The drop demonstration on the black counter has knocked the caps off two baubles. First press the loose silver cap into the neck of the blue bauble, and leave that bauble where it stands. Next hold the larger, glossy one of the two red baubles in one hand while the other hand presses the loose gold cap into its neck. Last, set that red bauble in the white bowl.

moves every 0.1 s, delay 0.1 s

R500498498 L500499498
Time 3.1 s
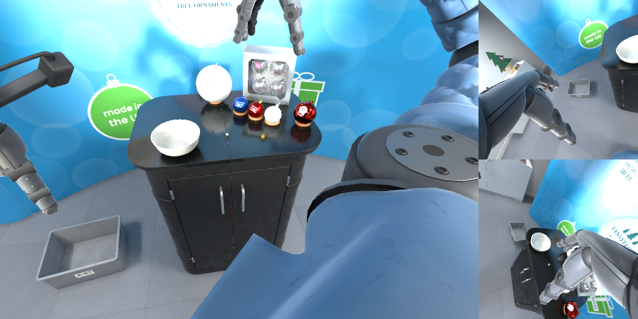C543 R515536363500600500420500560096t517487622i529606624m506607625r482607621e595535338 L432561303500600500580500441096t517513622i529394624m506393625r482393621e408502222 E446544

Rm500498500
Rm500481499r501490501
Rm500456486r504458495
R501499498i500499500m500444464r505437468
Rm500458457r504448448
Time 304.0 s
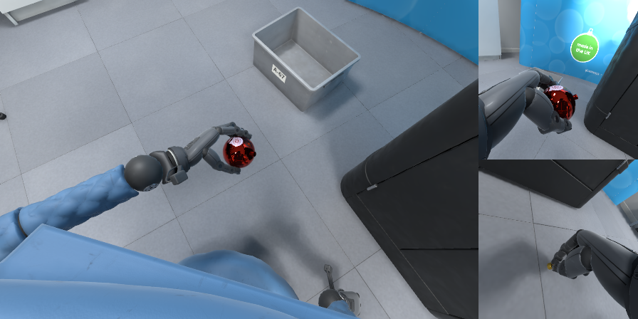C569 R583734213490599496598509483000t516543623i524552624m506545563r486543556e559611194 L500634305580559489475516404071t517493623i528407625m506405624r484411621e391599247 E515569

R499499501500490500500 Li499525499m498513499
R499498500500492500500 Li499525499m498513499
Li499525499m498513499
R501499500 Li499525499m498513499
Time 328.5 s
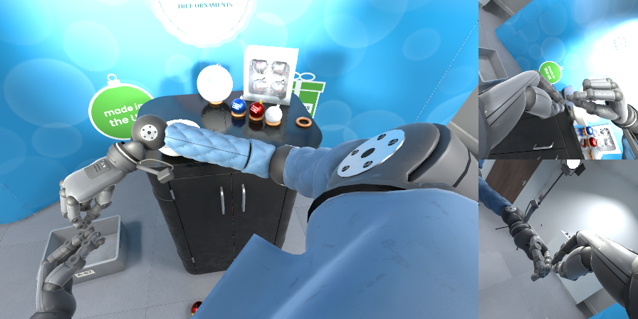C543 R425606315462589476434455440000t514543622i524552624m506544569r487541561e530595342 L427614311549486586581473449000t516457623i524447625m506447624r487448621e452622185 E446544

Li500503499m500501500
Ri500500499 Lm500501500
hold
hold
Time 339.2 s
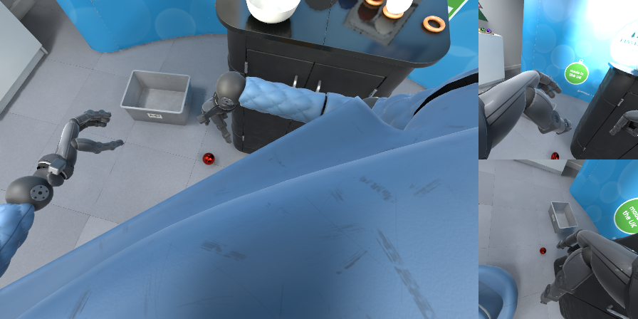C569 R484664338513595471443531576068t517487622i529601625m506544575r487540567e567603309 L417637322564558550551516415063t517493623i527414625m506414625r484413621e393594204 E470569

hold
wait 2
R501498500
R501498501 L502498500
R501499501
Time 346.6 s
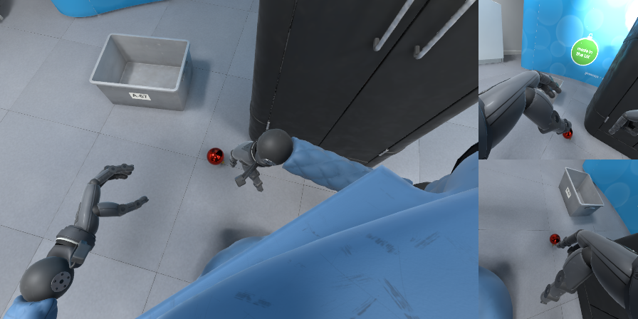C569 R505660300513595471443531576069t517487622i529602625m506544575r487540567e586606267 L438633284564559549551515415063t517493623i527414625m506414625r484413621e413595164 E470569

R501523499e493523489 L500523500e498520503
R500522499e493522489 L501520499e498519502
R500517500e493521491 L501516500e499519501
R500508501501500500500e493517491 L500508500501500500500e500515500
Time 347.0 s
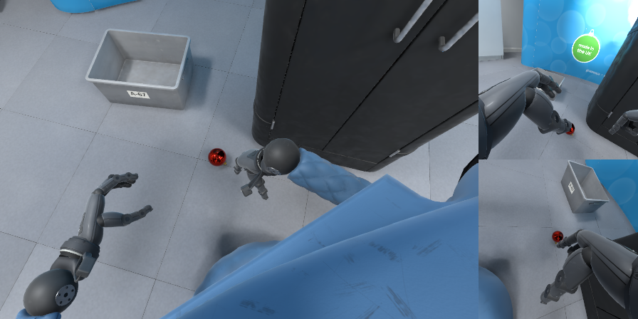C569 R512662301513594470443532576069t517487622i529603625m506544575r487540567e590607262 L445635285564559549551515415063t517493623i527414625m506414625r484413621e420595165 E470569

Re494508493 L500500500e500507500
Le499501501
R500499499
R500500499500500500500
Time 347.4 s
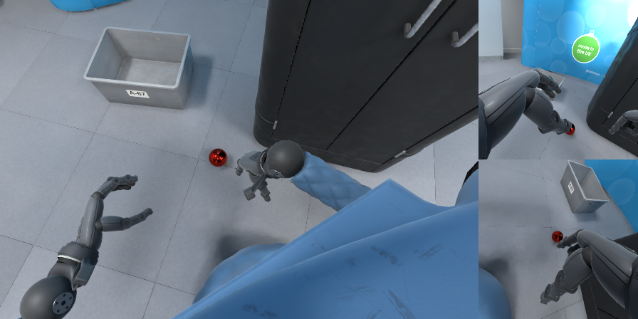C568 R513659295512595471444531577069t517487622i529603625m506544575r487540567e589608252 L446632280565559549550515415063t517493623i527414625m506414625r484413621e419595160 E470569

hold
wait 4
Rt509505502i501506498m500500503
Rt539528501i502517492m500503521r500499510
Rt559559487i503526485m500538548r500515539
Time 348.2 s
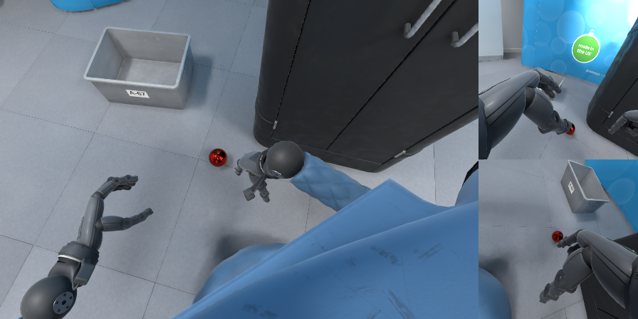C568 R513660295512595471444531577068t522490623i529606624m506544577r487540567e589608252 L446632280565559548550515415063t517493623i527414625m506414625r484413621e419595160 E470569

Rt550583466i503530479m500591535r496560551
Rt509588453i503527477m500600507r491601521
Rt482564463i502516485r492586495
Rm500525484
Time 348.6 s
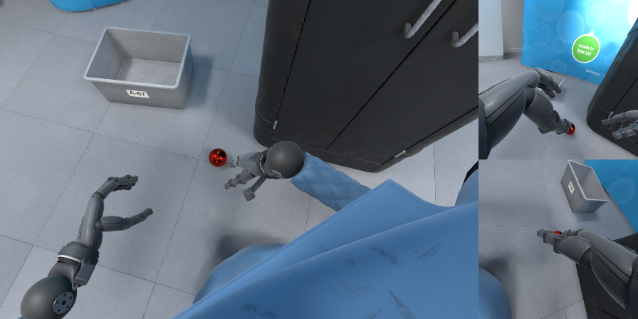C568 R513660295512595471444531577037t579583585i533637603m506636616r481616617e589608252 L446632280565559548550515415063t517493623i527414625m506414625r484413621e419595160 E470569

Ri501504495m500508492
R500500500t494503499i500503496m500506494r499507493
R497507505t499501500
R493517513501501501500t499500500i500503496r500503496
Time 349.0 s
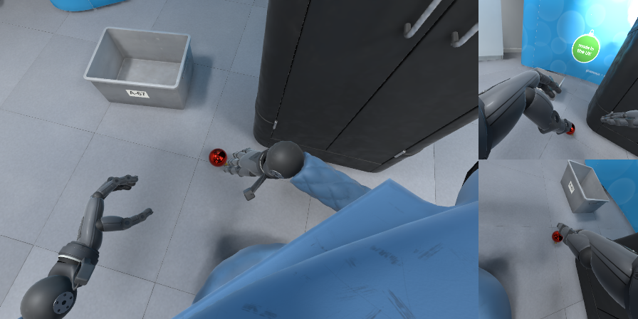C568 R513660295512595471444531577027t559603574i533640600m506652603r478643599e589608252 L446632280565559548550515415063t517493623i527414625m506414625r484413621e419595160 E470569

R489528521501502501500t499501500
R486536526501502501500t500500499
R484539529502502501500t499500500
R484539529502502501500t499500500e474504525
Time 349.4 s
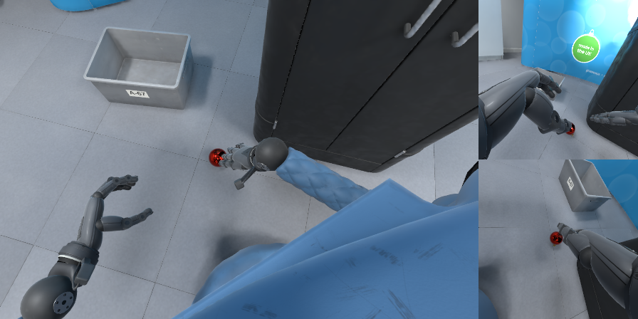C568 R507674305511595471446530579027t559603574i533640600m506653602r478644597e582610257 L446632280565559548550515415063t517493623i527414625m506414625r484413621e419595160 E470569

R485539528502502501500e477501533
R485539527501502501500e475500534
R487538523501502501500e475498532
R490536519e473497526
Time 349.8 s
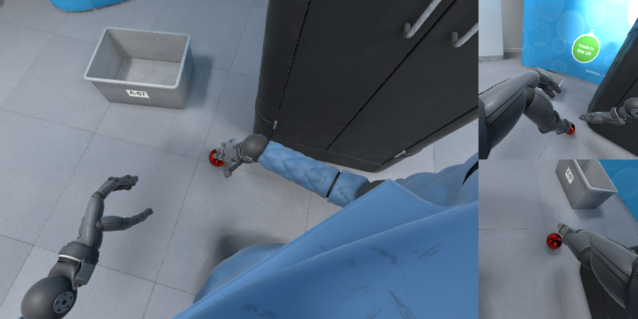C568 R500693318510596472448529580027t558603574i533640600m506653602r478644597e571611270 L446633280565559548550515415063t517493623i527414625m506414625r484413621e419595160 E470569

R493533515
R494531511
R496525508
R497518505
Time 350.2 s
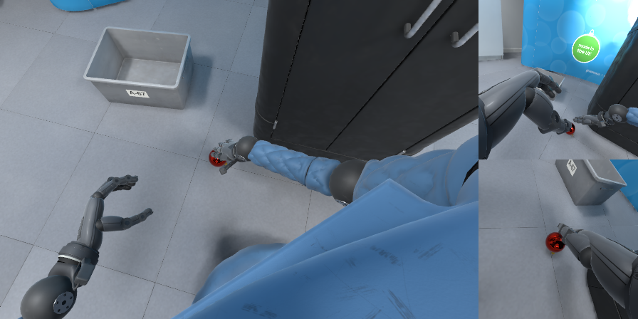C568 R497708324509596472448528581027t558603574i533640600m506653602r478644597e558609279 L446632280565559548550515415063t517493623i527414625m506414625r484413621e419595160 E470569

R499510503
R500503501
hold
hold
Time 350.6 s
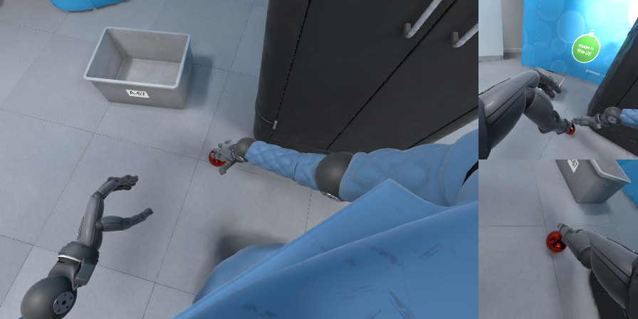C568 R494712326509596473448528581027t558603574i533640600m506653602r478644597e549607284 L444632280565559549550515415063t517493623i527414625m506414625r484413621e418595160 E470569

R501505496
R501511494
R499511494
R498507496
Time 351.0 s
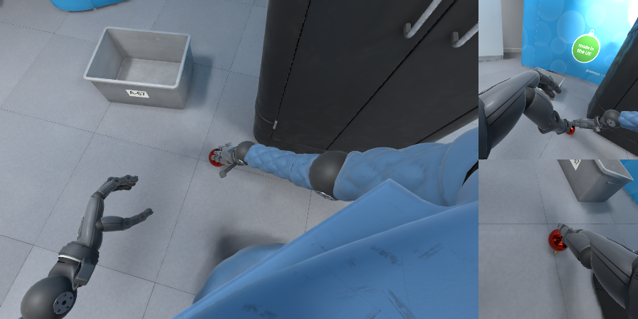C568 R494715325509596473448528581027t558603574i533640600m506653602r478644597e546607285 L444632280565559549550515415063t517493623i527414625m506414625r484413621e418595160 E470569

R499504497
R500502498
R500501498
R500500498m500497503
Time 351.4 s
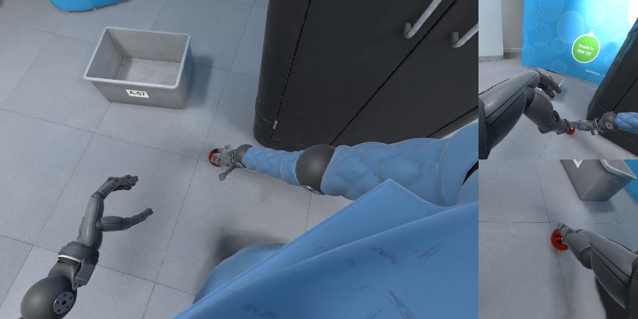C568 R493718324509596473448528581027t558603574i533640600m506653601r478644597e539604287 L444632280565559549550515415063t517493623i527414625m506414625r484413621e418595160 E470569

Rm500497503
R501498498500500500500m500498502
Rm500499500
Rm500500499
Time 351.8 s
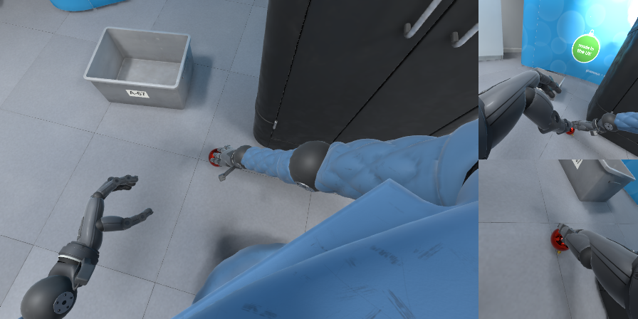C568 R495719323508596474448526582027t558603574i533640600m506653601r478644597e538603287 L446633280565558548550515415063t517493623i527414625m506414625r484413621e419595160 E470569

Rm500499500
R500497496m500499501
R498497493
R497496490
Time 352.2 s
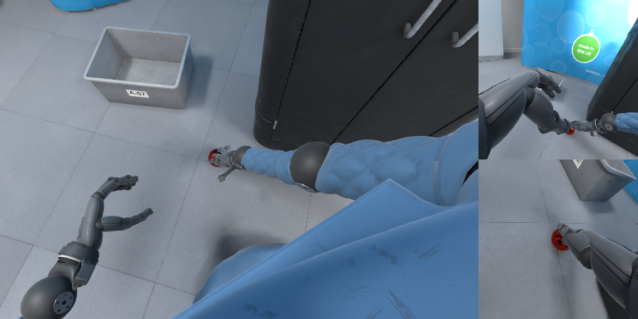C568 R492719323509596474448527581027t558603574i533640600m506654599r478644597e536603288 L444632280565558549550515415063t517493623i527414625m506414625r484413621e418595160 E470569

R496496488e510505495
R497497486e507503496
R498497487e505503494
R498498486e504504492
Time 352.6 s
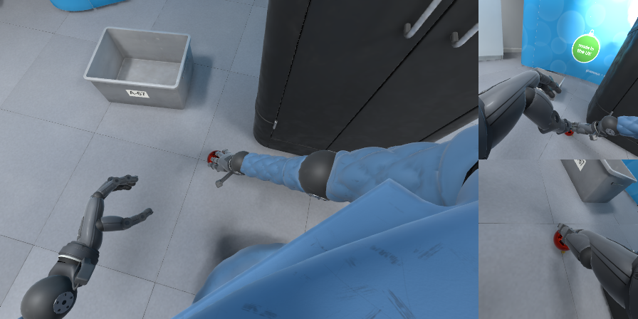C568 R493718317508596474448527581028t558603574i533641600m506654599r478644597e543606283 L446633280565558548550515415063t517493623i527414625m506414625r484413621e419595160 E470569

R498498486m500498503e503503493
R499499486e503503493
R500499487e502502493
R501500486m500497503
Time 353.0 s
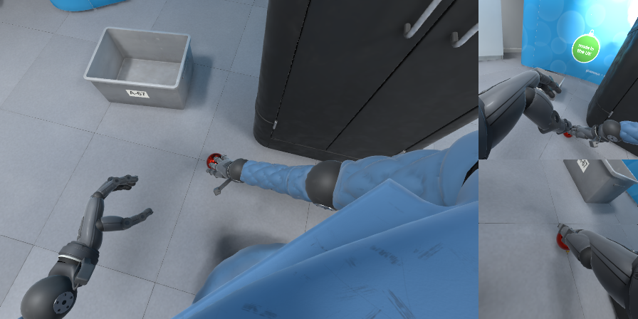C568 R492718312508596474448526581028t558603574i533641599m506654599r478644597e546608279 L446633280565558548550515415063t517493623i527414625m506414625r484413621e419595160 E470569

R502501487m500497504
R502501488
R503501489m500497504
R503501490
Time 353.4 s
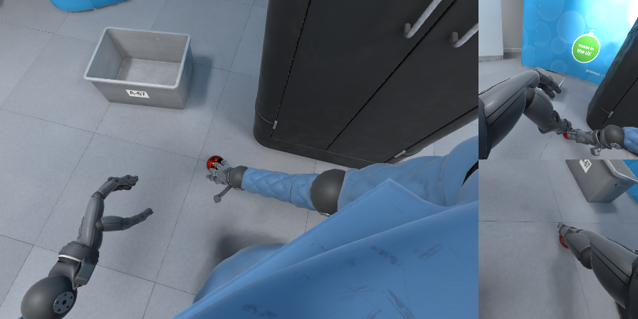C568 R492719306508596474448526581028t558603574i533641599m506654601r478644597e548609275 L446633280565558548550515415063t517493623i527414625m506414625r484413621e419595160 E470569

R503501493
R502501495
R502501495
R502497495
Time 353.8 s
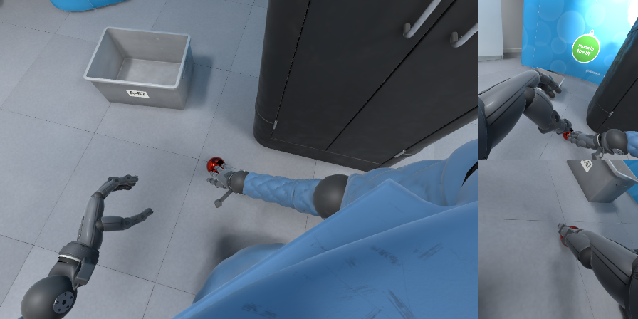C568 R493719304508596475448526582027t558603574i533641599m506654601r478644597e550610272 L446633280565558548550515415063t517493623i527414625m506414625r484413621e419595160 E470569

R502492495
R502486496
R501483497m500501498
R501489498m500502498
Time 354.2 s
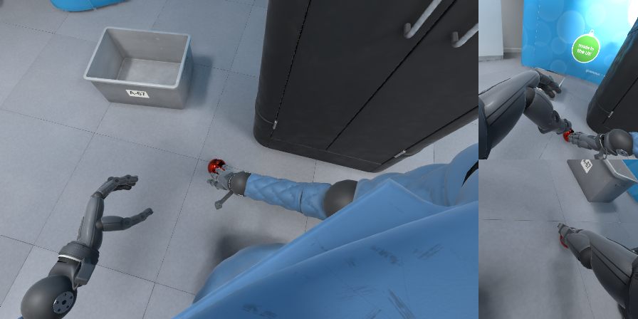C568 R494716301508596474448527581026t558603574i533641599m506651604r478644597e555611270 L446633280565558548550515415063t517493623i527414625m506414625r484413621e419595160 E470569

R500496499
Rm500501499
hold
R500498500
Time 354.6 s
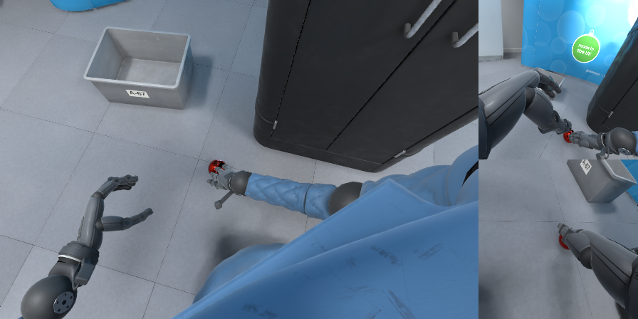C568 R494714301509596473449527581027t558603574i533641599m506653602r478644597e557611269 L446633280565558548550515415063t517493623i527414625m506414625r484413621e419595160 E470569

hold
R500498504
R499496510
R497496516
R496500520
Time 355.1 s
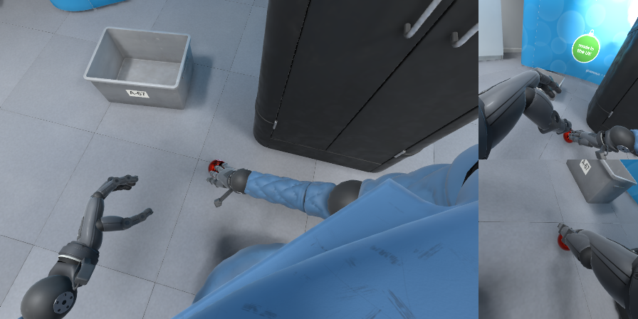C568 R493713303509596473448527581027t558603574i533641599m506653602r478644597e557611270 L446633280565558548550515415063t517493623i527414625m506414625r484413621e419595160 E470569

R494505521
R492510518
R493511511
R498509504
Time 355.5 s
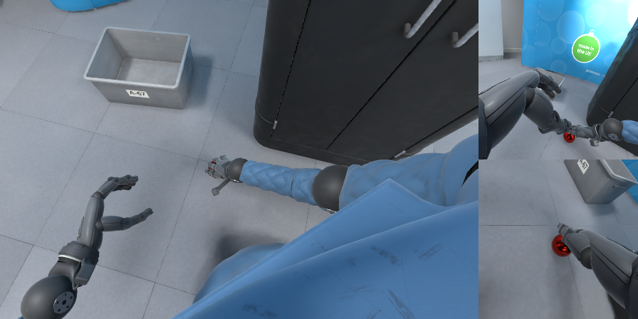C568 R491716312509596473449528581027t558603574i533641599m506653602r478644597e547608278 L446633280565559548550515415063t517493623i527414625m506414625r484413621e419595160 E470569

R501506500i500503497
R502502498
R503499497
R504498494i500501498e511504499
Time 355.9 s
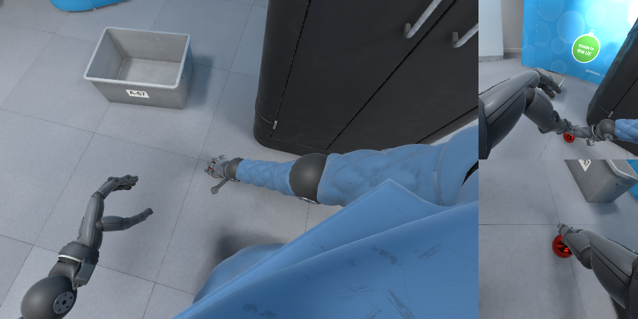C568 R487720314509596473448527581028t558603574i533643597m506653601r478644597e536605283 L444632280565558549550515415063t517493623i527414625m506414625r484413621e418595160 E470569

R506497491i500500499e519507496
R509495489i500499501e524508492
R510495488
R511496488m500498502
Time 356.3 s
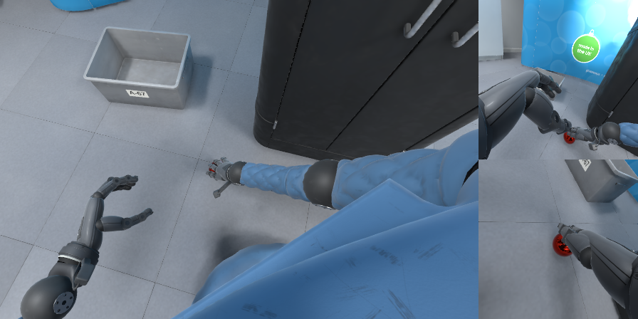C568 R490719311509596474448527581029t558603574i533643596m506654600r478644597e544608280 L444632280565558549550515415063t517493623i527414625m506414625r484413621e418595160 E470569

R511497488
R511498489
R511498488m500498502
R512499488
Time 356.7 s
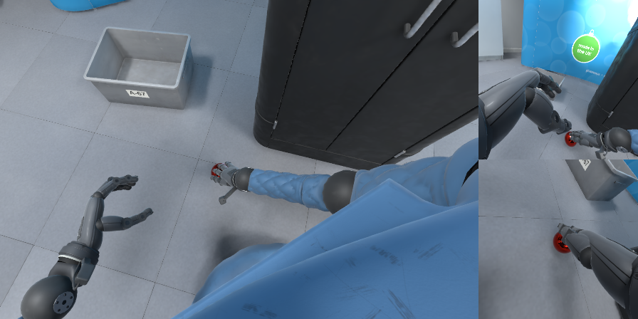C568 R497718305508596474448527581028t558603574i533643597m506653601r478644597e556611274 L446633280565558548550515415063t517493623i527414625m506414625r484413621e419595160 E470569

R512500487
R512500488m500498502
R511501488m500498503
R510502489m500498503
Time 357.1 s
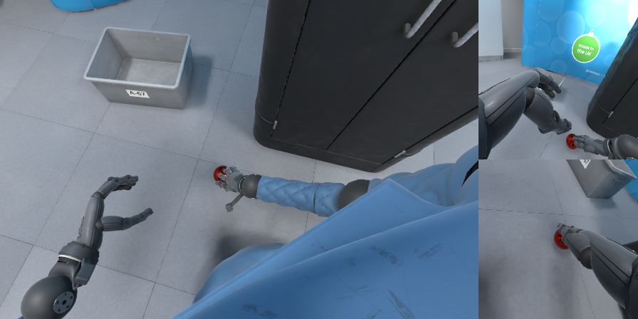C568 R502718300508596474448527582028t558603574i533643597m506653601r478644597e563612270 L446633280565558548550515415063t517493623i527414625m506414625r484413621e419595160 E470569

R510502490
R508501492
R505501494
R503501496
